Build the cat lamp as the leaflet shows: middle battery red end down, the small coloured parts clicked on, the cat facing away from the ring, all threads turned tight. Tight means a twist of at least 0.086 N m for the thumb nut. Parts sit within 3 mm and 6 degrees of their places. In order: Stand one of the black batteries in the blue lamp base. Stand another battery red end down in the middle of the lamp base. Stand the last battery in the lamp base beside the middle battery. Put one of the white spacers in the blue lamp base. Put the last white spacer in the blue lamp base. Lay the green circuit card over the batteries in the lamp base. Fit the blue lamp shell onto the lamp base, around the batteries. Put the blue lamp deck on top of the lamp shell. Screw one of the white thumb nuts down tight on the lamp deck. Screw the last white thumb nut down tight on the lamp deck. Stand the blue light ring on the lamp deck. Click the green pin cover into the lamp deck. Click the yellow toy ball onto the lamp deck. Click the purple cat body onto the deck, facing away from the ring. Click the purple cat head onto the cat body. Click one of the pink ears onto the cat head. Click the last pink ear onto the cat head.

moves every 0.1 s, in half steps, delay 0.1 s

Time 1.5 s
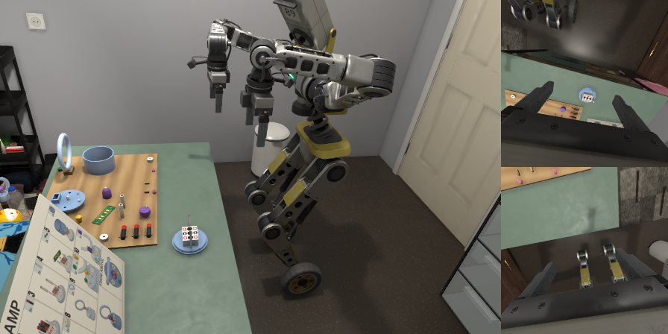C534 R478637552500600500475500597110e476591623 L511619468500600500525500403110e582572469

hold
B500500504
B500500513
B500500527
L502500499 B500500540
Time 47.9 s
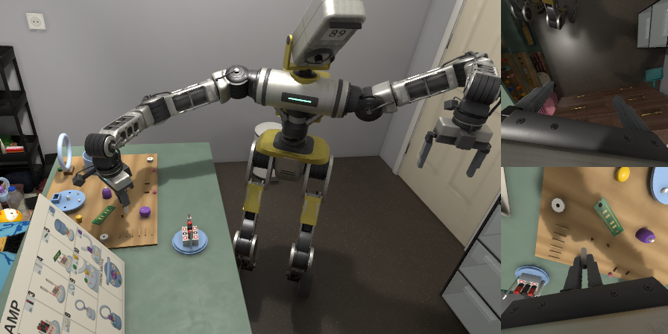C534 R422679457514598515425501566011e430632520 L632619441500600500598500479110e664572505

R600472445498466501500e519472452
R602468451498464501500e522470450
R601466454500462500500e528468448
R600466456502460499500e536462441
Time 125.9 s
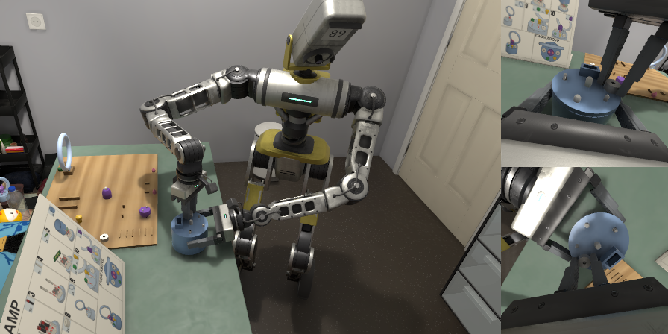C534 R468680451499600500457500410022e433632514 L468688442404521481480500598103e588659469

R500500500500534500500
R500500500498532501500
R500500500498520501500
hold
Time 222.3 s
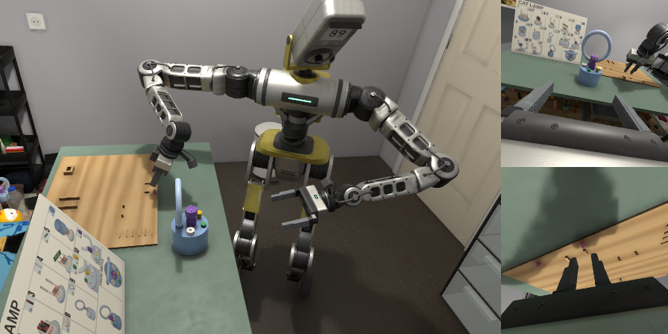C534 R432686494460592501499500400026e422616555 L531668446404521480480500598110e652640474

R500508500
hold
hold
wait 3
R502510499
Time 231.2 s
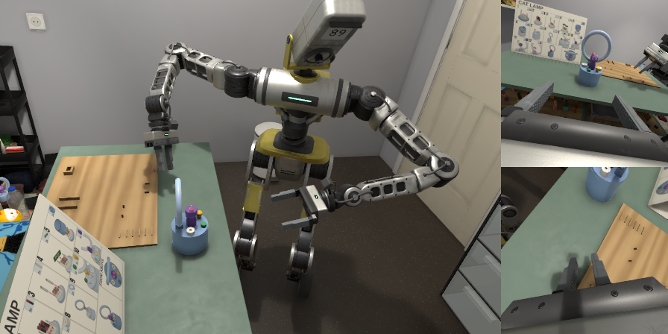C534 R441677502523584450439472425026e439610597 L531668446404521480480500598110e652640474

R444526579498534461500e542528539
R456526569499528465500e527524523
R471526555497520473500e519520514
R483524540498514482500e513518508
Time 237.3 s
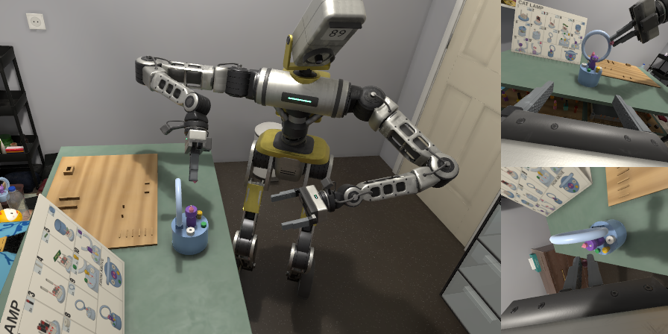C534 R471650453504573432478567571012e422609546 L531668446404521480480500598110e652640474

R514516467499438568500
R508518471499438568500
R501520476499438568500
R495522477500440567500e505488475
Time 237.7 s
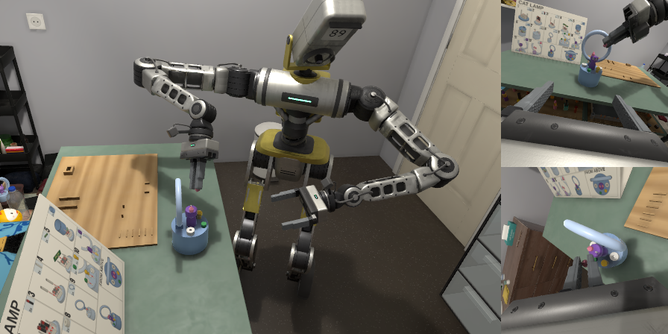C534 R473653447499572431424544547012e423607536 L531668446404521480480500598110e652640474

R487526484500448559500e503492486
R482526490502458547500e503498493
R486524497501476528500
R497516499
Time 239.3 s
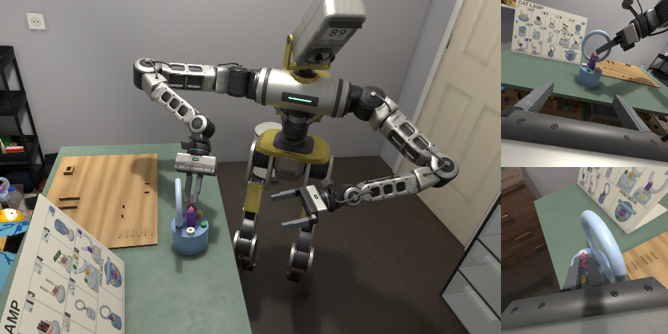C534 R470662443495570429400500507012e424607532 L531668446404521480480500598110e652640474

hold
R500502500
hold
hold
R500508500
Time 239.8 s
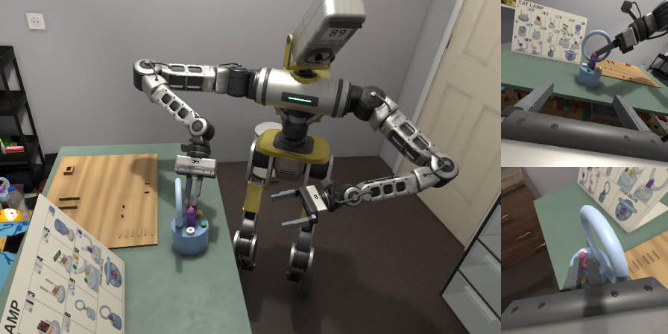C534 R470664443495570428400500507012e424608532 L531668446404521480480500598110e652640474

R500514500
R500518500
R500522500
hold
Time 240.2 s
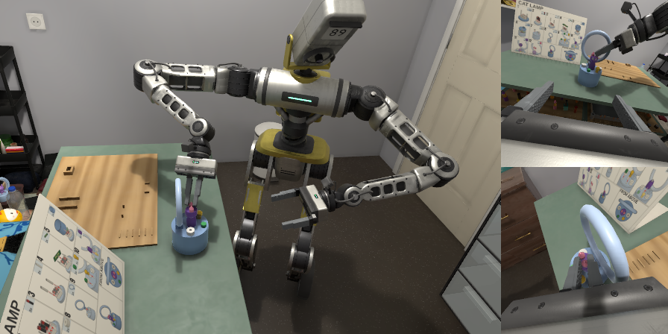C534 R471664443495568427400500507012e424608532 L531668446404521480480500598110e652640474

hold
R500510500
R500502500
R500498500
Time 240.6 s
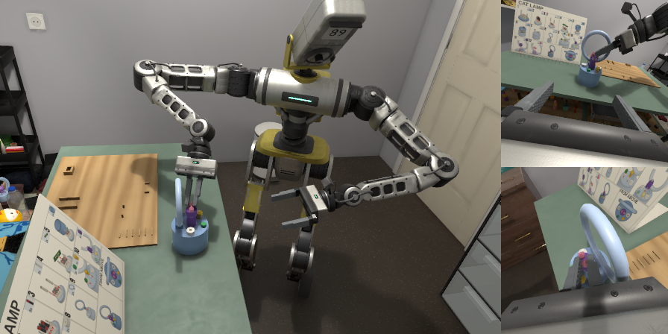C534 R470664443495568427400500507012e424608532 L531668446404521480480500598110e652640474

R500496500
hold
hold
R500496500500500500510
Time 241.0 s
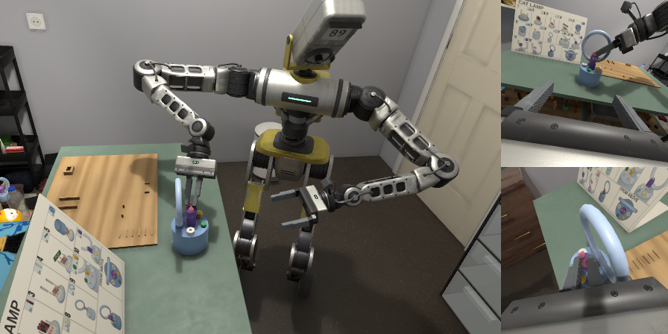C534 R470664443495570428400500507012e424608532 L531668446404521480480500598110e652640474

R500496500500500500507
hold
hold
hold
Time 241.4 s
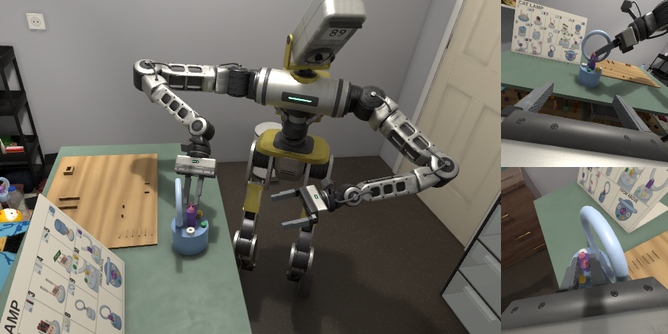C534 R470664443495570428400500507019e424608532 L531668446404521480480500598110e652640474

hold
R500492500
R502478499
R508454497498500501500
R514430496
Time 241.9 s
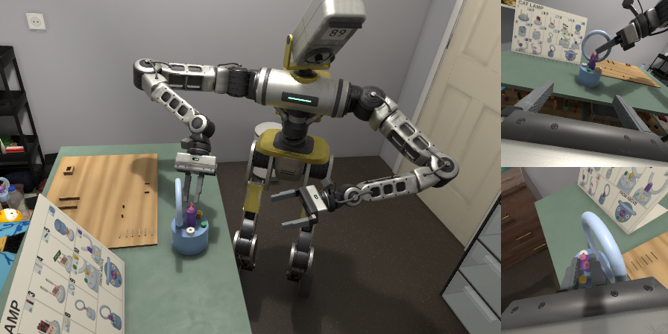C534 R471660443495570428400500507019e424607532 L531668446404521480480500598110e652640474

R511412498498500501500
R501404502e501466513
R493418504e503470515
R488438503502500499500e499482517
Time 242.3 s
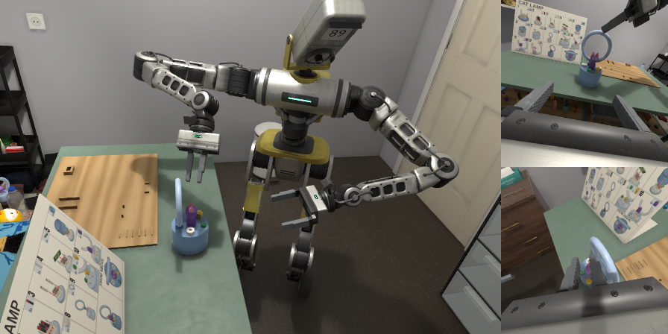C534 R472641443494569427400499507019e424601533 L531668446404521480480500598110e652640474

R491464501e499490510
R494482499
R499494498
hold
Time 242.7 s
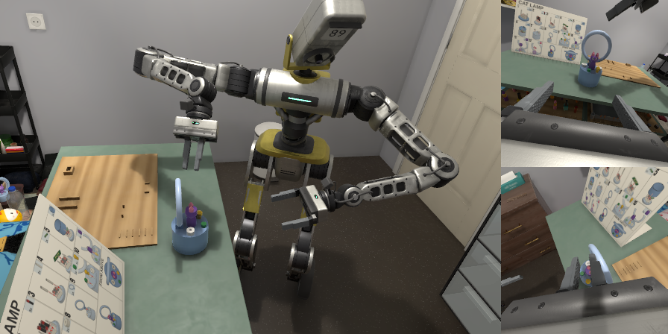C534 R470634443495569428400500507019e424598536 L531668446404521480480500598110e652640474

hold
hold
hold
hold
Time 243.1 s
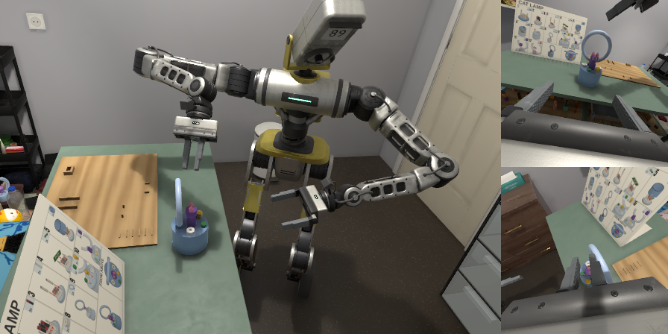C534 R470634443495569428400500507019e424598536 L531668446404521480480500598110e652640474

hold
hold
hold
hold
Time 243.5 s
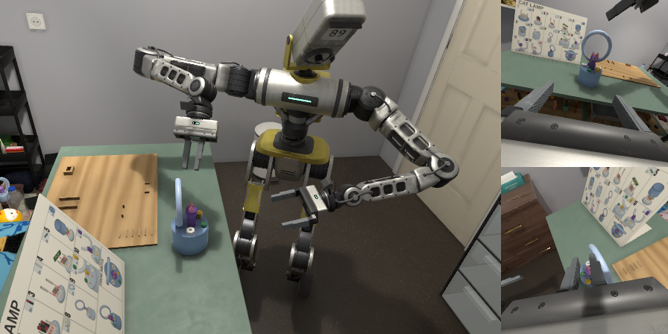C534 R471634443495569428400500507019e424598536 L531668446404521480480500598110e652640474

done
